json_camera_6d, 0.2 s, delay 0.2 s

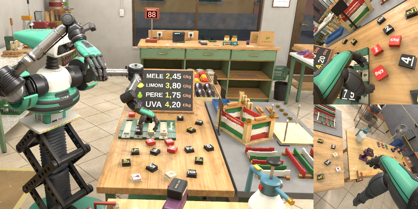R -246 -117 1209, -2 94 35, 82 22 -54, 96, tips 15 -12 123, 21 106 124, 4 106 125, -13 107 122, -28 104 102. L -45 135 1638, -2 94 35, -93 11 -34, 57, tips 15 -11 124, 23 -82 125, 6 -83 125, -10 -40 66, -21 -39 60. Base. Camera 775, 2 -94 -35
{"right": {"position": [-0.246, -0.117, 1.209], "rotation": [0.578, -0.274, 0.769, 0.816, 0.215, -0.537], "gripper": 0.096, "thumb": [0.015, -0.012, 0.123], "index": [0.021, 0.106, 0.124], "middle": [0.004, 0.106, 0.125], "ring": [-0.013, 0.107, 0.122], "little": [-0.028, 0.104, 0.102]}, "left": {"position": [-0.045, 0.135, 1.638], "rotation": [0.361, 0.331, -0.872, -0.932, 0.110, -0.344], "gripper": 0.057, "thumb": [0.015, -0.011, 0.124], "index": [0.023, -0.082, 0.125], "middle": [0.006, -0.083, 0.125], "ring": [-0.010, -0.040, 0.066], "little": [-0.021, -0.039, 0.060]}, "base": [0.000, 0.000, 0.000]}

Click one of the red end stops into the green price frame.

{"right": {"position": [-0.246, -0.118, 1.209], "rotation": [0.578, -0.274, 0.769, 0.816, 0.215, -0.536], "gripper": 0.096, "thumb": [0.015, -0.012, 0.123], "index": [0.021, 0.106, 0.124], "middle": [0.004, 0.106, 0.125], "ring": [-0.013, 0.107, 0.122], "little": [-0.028, 0.104, 0.102]}, "left": {"position": [-0.034, 0.145, 1.622], "rotation": [0.420, 0.317, -0.851, -0.908, 0.132, -0.399], "gripper": 0.057, "thumb": [0.015, -0.011, 0.124], "index": [0.023, -0.083, 0.125], "middle": [0.006, -0.083, 0.125], "ring": [-0.010, -0.040, 0.066], "little": [-0.021, -0.039, 0.059]}, "base": [0.000, 0.000, 0.000]}
